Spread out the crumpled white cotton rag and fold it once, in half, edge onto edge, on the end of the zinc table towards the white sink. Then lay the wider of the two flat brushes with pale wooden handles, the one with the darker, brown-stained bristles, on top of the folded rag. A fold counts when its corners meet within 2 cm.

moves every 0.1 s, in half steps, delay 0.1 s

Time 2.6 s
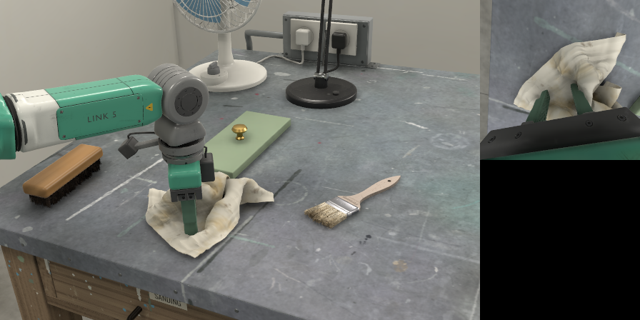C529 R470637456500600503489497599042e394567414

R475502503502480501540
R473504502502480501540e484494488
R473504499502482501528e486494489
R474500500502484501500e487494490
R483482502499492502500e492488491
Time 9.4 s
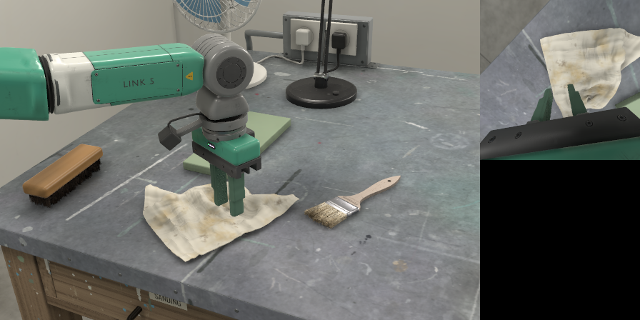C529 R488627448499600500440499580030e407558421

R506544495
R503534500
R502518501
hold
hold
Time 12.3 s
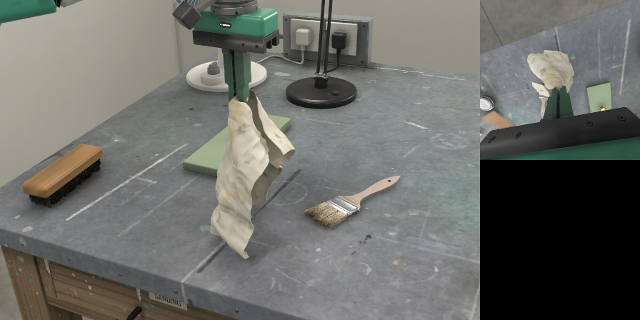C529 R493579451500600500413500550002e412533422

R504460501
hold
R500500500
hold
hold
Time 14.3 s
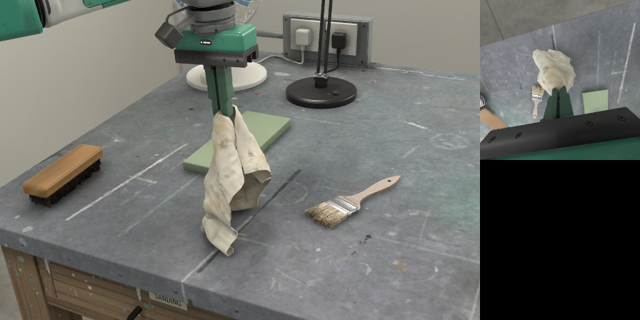C529 R486591456505600497411506545002e407538417

R445574528494500488500e464532472
R443570531494498485500e462530473
R437568532493498487500
R437564535494500488500
R439566533494500488500
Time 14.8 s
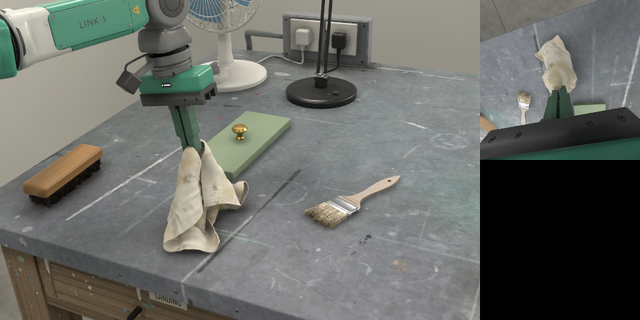C529 R472608463516598492412518544002e399547411

R439564533494500488500
R436564534493500487500
R435564535492500484500
R436562534492500484500
R437560535492500484500e488536503
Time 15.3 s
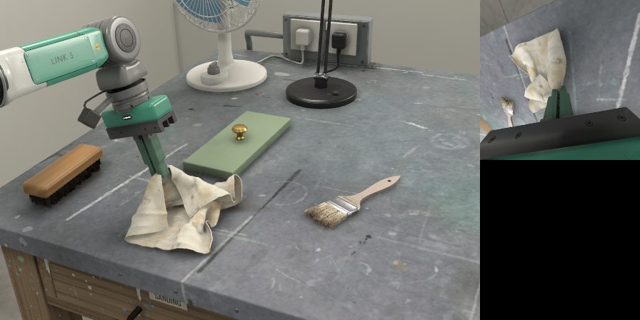C529 R457623471527595486415530543002e392556409

R437556535492500484500
R447546529491500485500
R456534521493500487500
R475518513
hold
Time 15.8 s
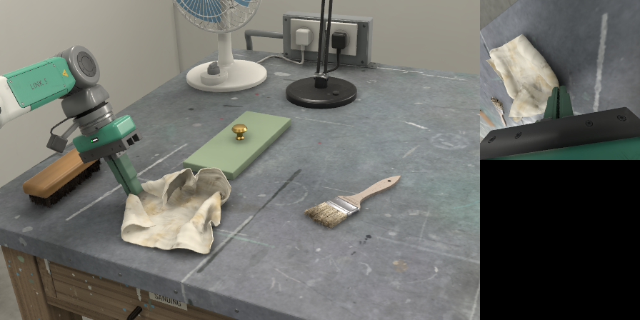C529 R444634478539590481420543541002e390565410

hold
hold
hold
hold
R500500500500500500524
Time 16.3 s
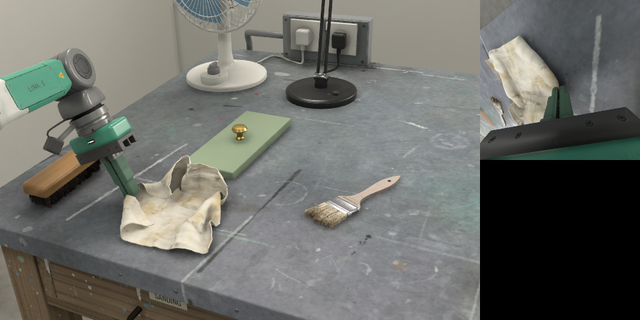C529 R444635478539590481420543541002e390566410

R500502500
hold
hold
hold
hold
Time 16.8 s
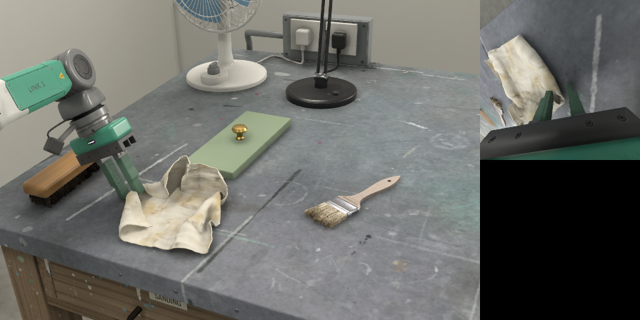C529 R444635478539590481420543541026e390566410

R497494500
R492480504
R484464508
R479448511
R479448511
R487466507
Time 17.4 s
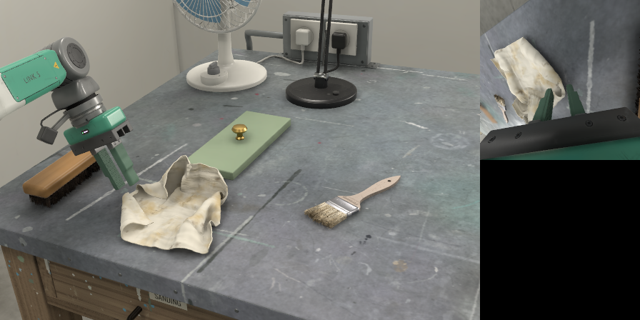C529 R441629479539590481420543541026e390564410

hold
hold
hold
R513486487504500508540
R526470470508500516540
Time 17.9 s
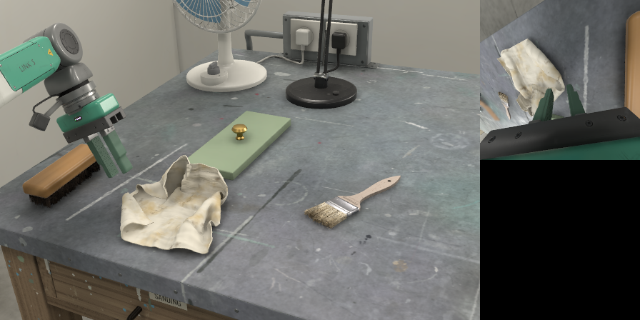C529 R439625480539590481420543541027e390563410

R542452452512500524540
R550444445515500529540
R554438443517500533534e492450484
R553436442518500532500e500450490
R549440447515500529500e510458497
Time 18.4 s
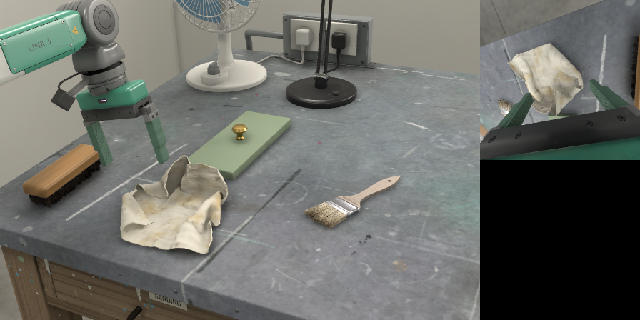C529 R450613469517598491413520544110e387554405

R541448453513500525500
R531462466510500520500
R520476478507500513500
R510488487
R504496495
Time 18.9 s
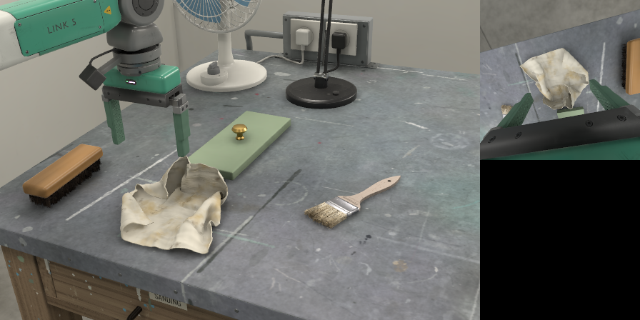C529 R458603460500600501411500545110e390548406

hold
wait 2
R503518500499484502460
R503538500500466503460
R506560499500448503460
R504570498500438503460e505522506
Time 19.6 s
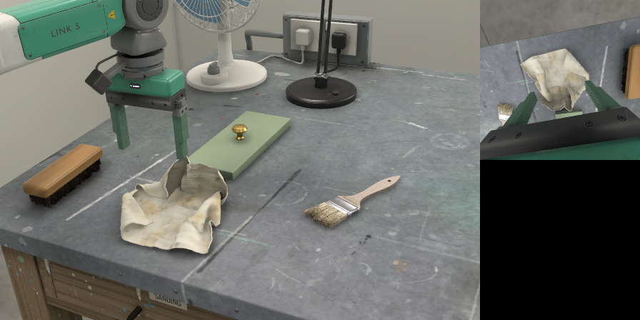C529 R458606460499600500407499536083e391549406

R504574498500432503460e507522508
R502574497500434503462e507520508
R498580499500454503500e504530508
R498584499500478500500e497538508
R496576499e495536506
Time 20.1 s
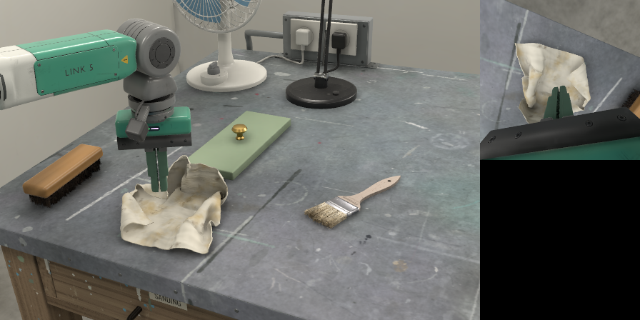C529 R459623459496600499401496488002e392554408

R496558499
R496542499500500500500
R497530500
R498516499
R498506499
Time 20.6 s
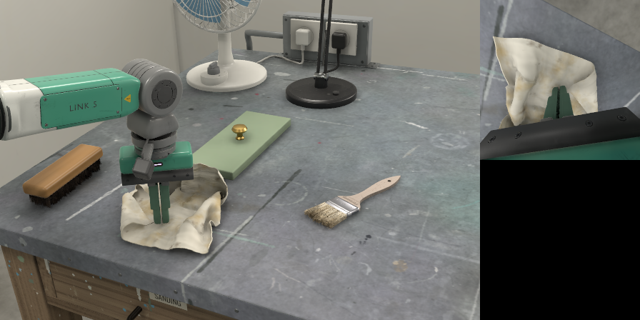C529 R458637459496600500401496485002e391561410

hold
hold
R500504497500500500540
R499504494500500500540
R499502492500500500540
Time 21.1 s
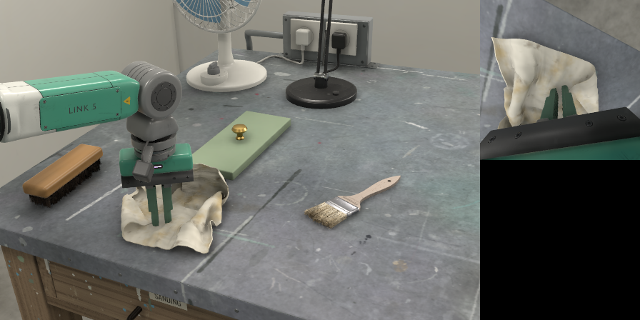C529 R458637459497600500401497484020e391561409

R499502492499500502540
R499502492499502502540
R501504493500502503540
R501504493
R501500493
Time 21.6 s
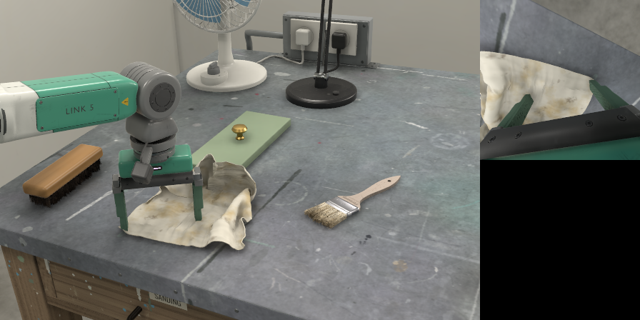C529 R459637457497600500401497485109e390561409

R499480494500498500500
R504454498500498497500
R518422504501496496500
R532402505501494496500e521446499
R541400506501494498500
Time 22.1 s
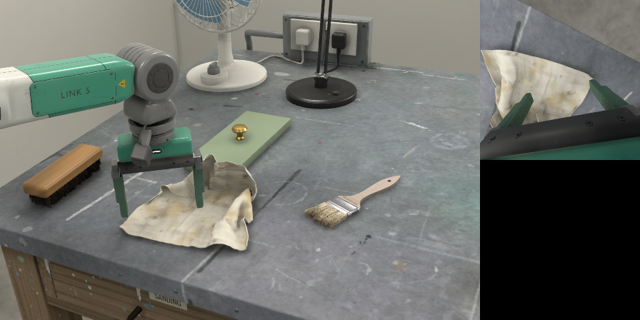C529 R460627457500600500401500483110e390558408

R544406506500494500500
R535430507
R525454507
R510478503500498500500
hold
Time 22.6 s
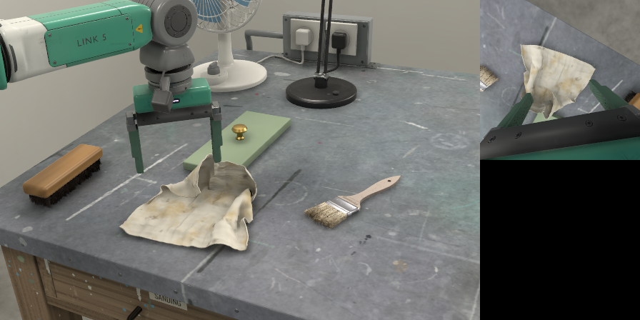C529 R469609458500600500402500480110e396548410

hold
hold
hold
R522516517501496498460
R546532536500490497460
R567550557501482496460e564518552
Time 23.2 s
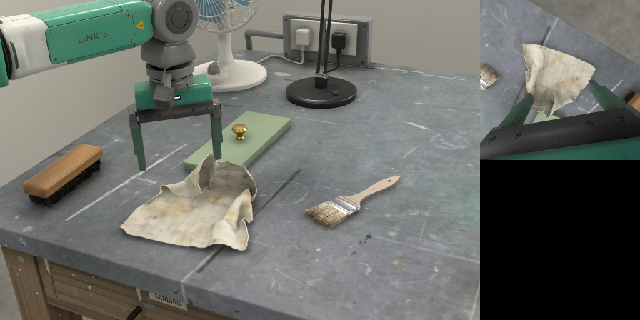C529 R470610458500600500402500478095e397548410

R572560561501480496460
R565580553501484496460
R554592542501490496472
R533588523
R519572512
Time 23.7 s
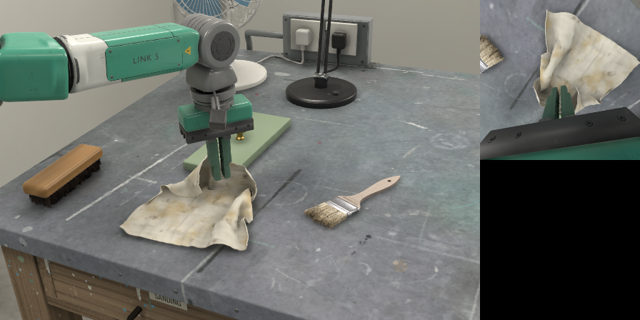C529 R485625470502600501406503466004e411555423

R510552503
R506538502
R504522501
R502508501500500500497
Re500498500
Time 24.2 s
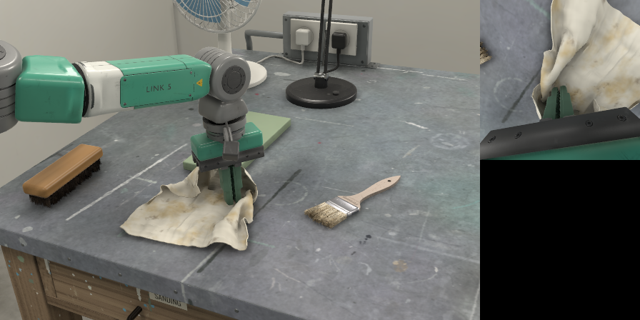C529 R488637472503600501406504466004e413562428

R497506500500500500506
hold
hold
hold
hold
R488506506502502501540
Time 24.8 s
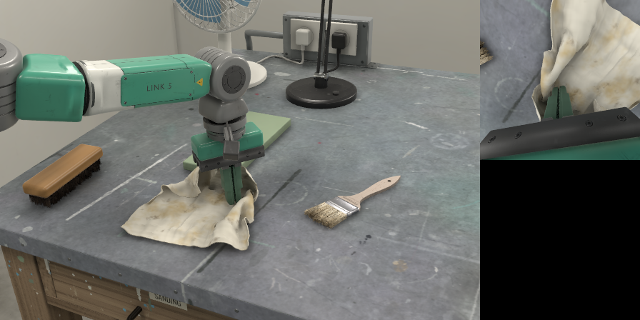C529 R488637472504600501406504466002e413561428

R479506511502504501540
R472506514502504501540
R472506514499504502540
R473506512500504500540
R476506512500506500529
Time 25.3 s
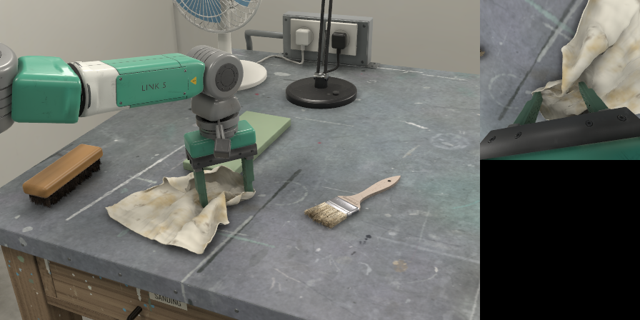C529 R485637474504600501406504468071e411562426

R477506510e490500490
R480502510502506501500
R485486506502518501500
R487464500500532503500
R483442492500550503500
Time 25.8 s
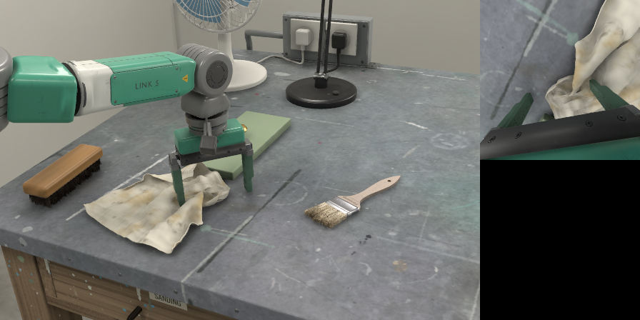C529 R480636476502600500404502472110e410561425

R468432485499564504500e481476472
R448432475500574503500e465474457
R436434471500576503500
R429438465502576501500
R426438465500578503500
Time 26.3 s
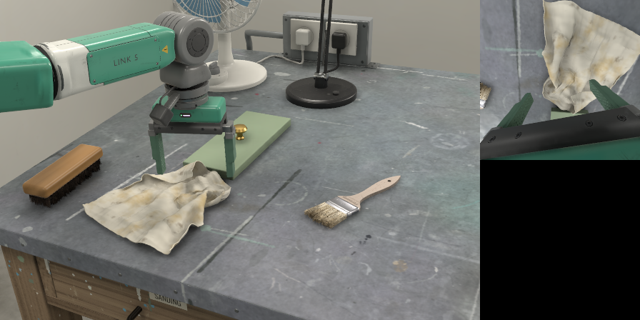C529 R473623473501600500402501518110e404557417

R430442466499572502500
R436446471499566502500e448484462
R452460478500550500500
R467474484502534501500
R485488493500518503500
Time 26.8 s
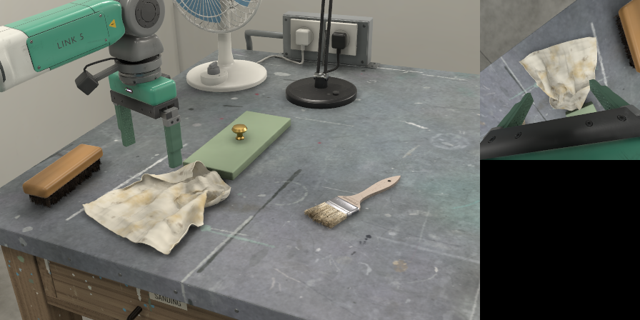C529 R456608465501600500431501573110e391554407

R494494498
hold
hold
hold
R506514512500518500460
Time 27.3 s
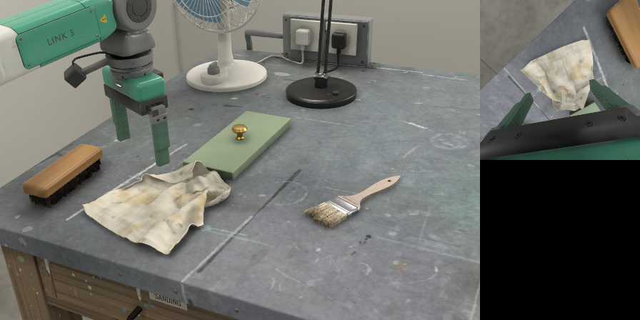C529 R454606464500600500437500578110e389554406

R514530524503538500460
R522546537503560500460
R524552541503570500460
R522556543503574502460e525542530
R521558542504572501467
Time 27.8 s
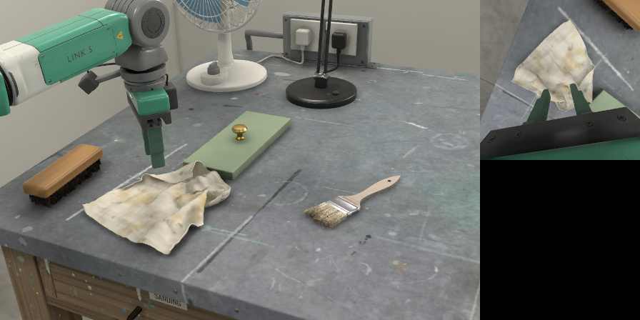C529 R457615471500600502472498596029e393560411

R519568538503558500500
R514578534501538498500
R509578527500518500500
R506564518e505528516
R503550510
